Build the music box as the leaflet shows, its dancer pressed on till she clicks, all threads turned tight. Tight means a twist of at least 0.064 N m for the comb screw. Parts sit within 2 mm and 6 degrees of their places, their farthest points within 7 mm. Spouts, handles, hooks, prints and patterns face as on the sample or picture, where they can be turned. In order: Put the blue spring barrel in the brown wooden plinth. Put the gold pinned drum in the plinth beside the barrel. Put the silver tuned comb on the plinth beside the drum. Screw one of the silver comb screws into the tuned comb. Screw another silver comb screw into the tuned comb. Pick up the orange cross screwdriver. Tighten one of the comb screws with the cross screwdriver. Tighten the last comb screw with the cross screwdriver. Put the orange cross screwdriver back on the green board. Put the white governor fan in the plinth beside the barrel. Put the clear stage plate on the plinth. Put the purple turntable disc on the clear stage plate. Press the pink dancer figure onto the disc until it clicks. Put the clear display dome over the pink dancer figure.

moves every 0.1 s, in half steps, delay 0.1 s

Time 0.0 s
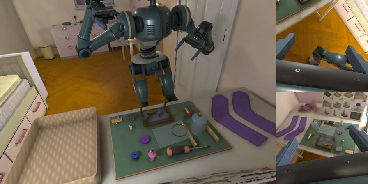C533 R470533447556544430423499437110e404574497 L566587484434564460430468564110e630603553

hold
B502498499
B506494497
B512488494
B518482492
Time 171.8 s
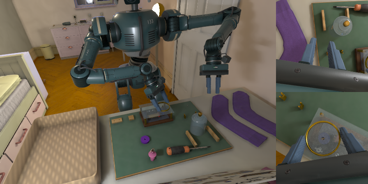C533 R525629409541586469441499419074e430576407 L579602397495586450400499507026e625537483

R500514500
R500514500
R498514499
R498516499
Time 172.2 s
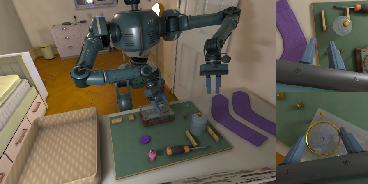C533 R525630409542585469441500419074e429577407 L579602397495586450400499507026e625537483

hold
hold
R498508499
R498500499501500503510
R498498499501500503506
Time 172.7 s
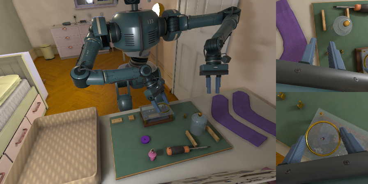C533 R525630409542585469441500419074e429577407 L579602397495586450400499507026e625537483

hold
hold
R502498501
R502488501e503488495
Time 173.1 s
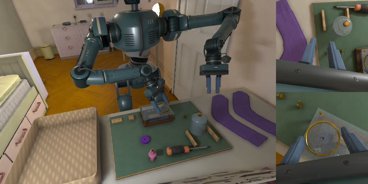C533 R525630409541586469441499419080e429577407 L579602397495586450400499507026e625537483

R498478496e498480492
R486470477
R470468453500500500473
R457480433502500501500
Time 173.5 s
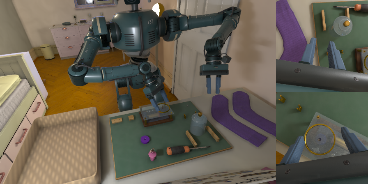C533 R523625406541586469441499419078e428573406 L579602397495586450400499507026e625537483

R449496419
R447508411
R445512410501498503500
R446518413
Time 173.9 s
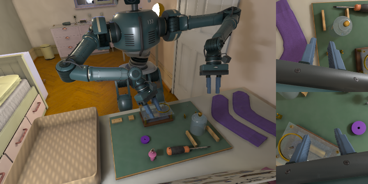C533 R512625388540587470441499419053e416568407 L579602397495586450400499507026e625537483

R448524416e469488509
R455534428
R463540442
R478540467
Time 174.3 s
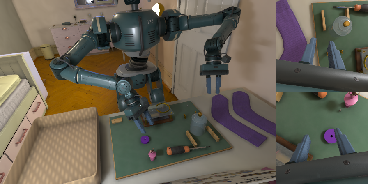C533 R502631372540587471442499419053e410566409 L579602397495586450400499507026e625537483

R492530490
R500516500
hold
hold
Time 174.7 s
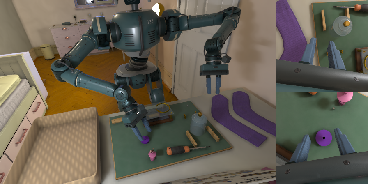C533 R500637369539587471442499419053e409569410 L579602397495586450400499507026e625537483

R500500500502500501500
hold
hold
R502508501498500499500
R502516501
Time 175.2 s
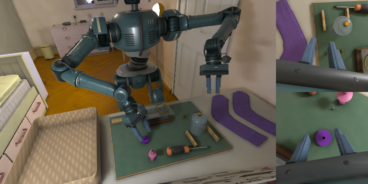C533 R500637369539587471442499419053e410568410 L579602397495586450400499507026e625537483

R500526500
R500528500
R500526500
R500518500
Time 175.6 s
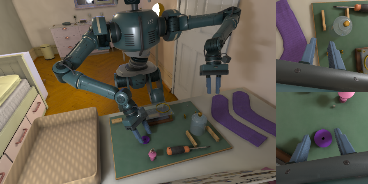C533 R500641369539587471442499419053e410571410 L579602397495586450400499507026e625537483

R500510500
hold
hold
R500500500498500499480
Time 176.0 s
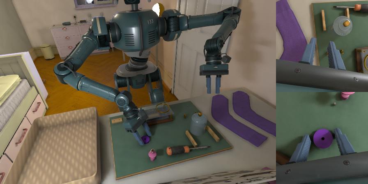C533 R500644369540587471442499419053e411572410 L579602397495586450400499507026e625537483

hold
hold
hold
hold
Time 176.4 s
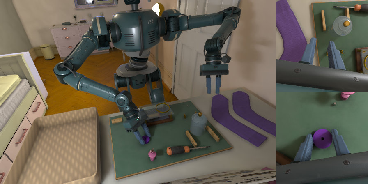C533 R500644369540587470442499419040e411572410 L579602397495586450400499507026e625537483

hold
R500488500500500500490
R501472503
R505454510502498501500
R516442524503496499500e495472492
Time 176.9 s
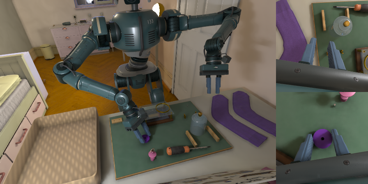C533 R500641369540587470442499419040e410571410 L579602397495586450400499507026e625537483

R532438548501492498500e502470489
R543444571500490500500
R550450583500492500500
R554454585502492501500
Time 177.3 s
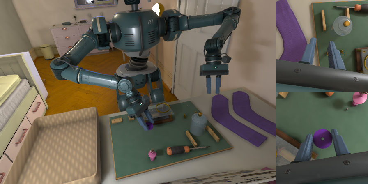C533 R506629379542587473446499416040e410566408 L579602397495586450400499507026e625537483

R555458586502490501500
R556464588500490500500
R554474585500490500500
R549486577503490499500
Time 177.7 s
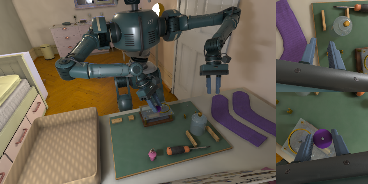C533 R518619397543587475451500413040e419565405 L579602397495586450400499507026e625537483

R533510553503492499500
R516530527
R505536508500498500500e508512502
R501528503
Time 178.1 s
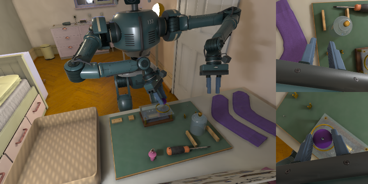C533 R525620409545587479456501410040e427568404 L579602397495586450400499507026e625537483

R500516500
hold
hold
hold
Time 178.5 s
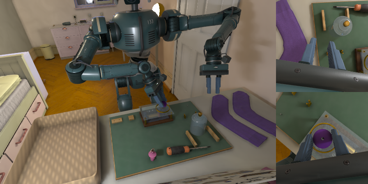C533 R525624410545587479456500410040e427570405 L579602397495586450400499507026e625537483

R500500500
R501502498
R501506498
R500508500
R500510500
R500510500
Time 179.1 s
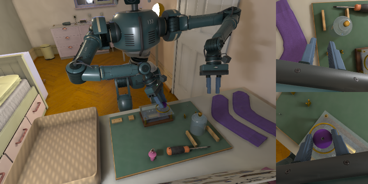C533 R525626409545587479456500410040e427570405 L579602397495586450400499507026e625537483

R500510500
R500512500
R500514500
R500514500
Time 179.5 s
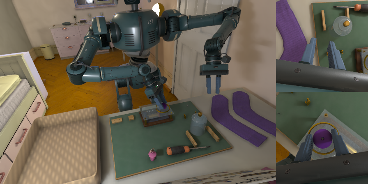C533 R525628409545587479456500410040e427571405 L579602397495586450400499507026e625537483

R500512500
R500512500
R500512500
R500512500
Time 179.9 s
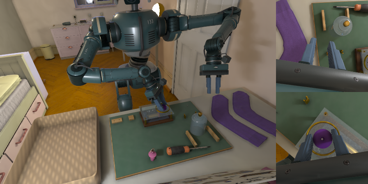C533 R525630409545587479456500410040e427573406 L579602397495586450400499507026e625537483

R500516500
R500520500
R500522500
hold
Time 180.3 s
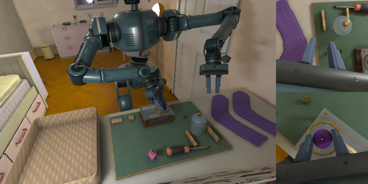C533 R525630410545586477457499410040e427573406 L579602397495586450400499507026e625537483

hold
R498512499
R500502500503500502510
R500500500503500502506
hold
R500498500500500500496
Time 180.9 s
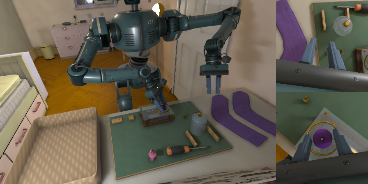C533 R525630410545587478457500410048e427573406 L579602397495586450400499507026e625537483

R500496500 L498500499500500500497
R500486500 L491502492500502500500
R497472498501502498500 L477504484500506500500
R478456486501510498500 L456508468498514499500
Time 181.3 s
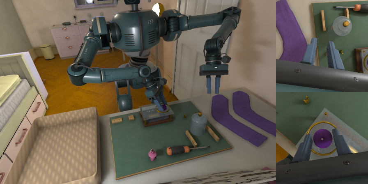C533 R525629410545587478457500410044e427573406 L578602396495586450400499508023e624537482

R457446474500516500500 L437510454498520499500e474490435
R435448460500520500500e442460502 L422512443499522502500e463490419
R419454448502522501500 L414514438499524502500e455496416
R410462444502522501500 L409514434497528501500e448500416
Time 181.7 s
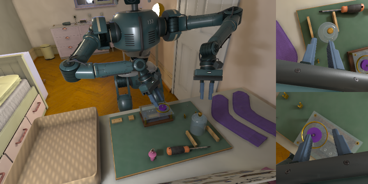C533 R517619404543587474448500415044e419566406 L566604387489586450402499521023e619535468

R408466443500520500500 L409514434497528501500
R408468443500520500500 L409514434497528501500
R406468442500520500500 L409514434497528501500
R408468443500520500500 L411514435497526501500
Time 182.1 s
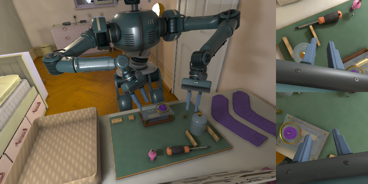C533 R497611392538587468435501424044e401560412 L546607373478585453409499540023e606537451

R408468443500522500500e439472542 L411514435496526502500
R408470443502522501500e443472543 L411514435496528502500
R408474443499522502500e450478542 L411514435497528501500
R412486448499522502500e460486539 L411518435497528501500
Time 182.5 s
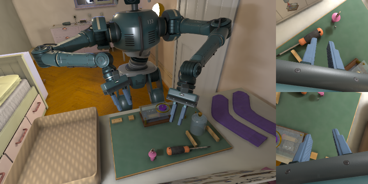C533 R477604379532587463423501436044e387554421 L527610359468584456419499558023e590544437

R424496456500520500500 L413522439497528501500
R452510471500516500500 L427532448499526502500
R476518485500510500500 L444538461499524502500
R493514496 L470540479497516501500
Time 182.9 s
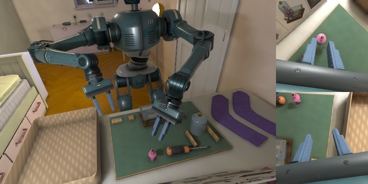C533 R461603370526587459415501447044e380552428 L508615346459583463432499574023e568555429

R498506499 L491532492497508501500
L501518498
hold
hold
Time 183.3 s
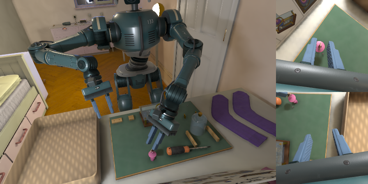C533 R460605369525587458414501449044e380553428 L504622343455583466439499579023e559561428

hold
L502506501500504500500
L502514501500506500500
L500524500500506500500
L498528499
